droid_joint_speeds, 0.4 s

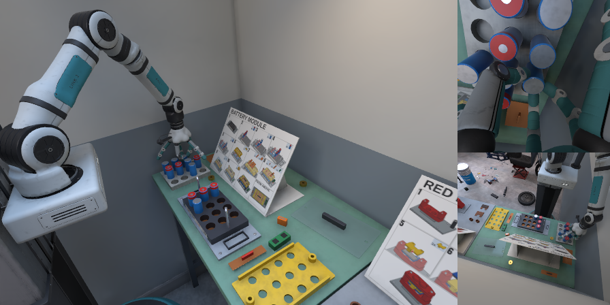R joints -35 44 101 0 35 -17, 498 312 73, 0 0 -100, 62 79 0, 27, tips 0 -22 146, 110 -36 131, 13 17 147, -13 17 146, -111 -36 130. Torso joints 801. Base. Camera 234 -721 656, 38 78 -49, 87 -48 -10

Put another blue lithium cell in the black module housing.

[0.00, -0.02, 0.00, 0.00, 0.01, 0.00, 0.93, 0.000, 0.012, -0.007, -0.016, 0.005, 0.010, -0.005, -0.009, -0.004, 0.005, -0.006, -0.004, 0.019, 0.007, 0.014, 0.000, 0.000, 0.000, 0.000]
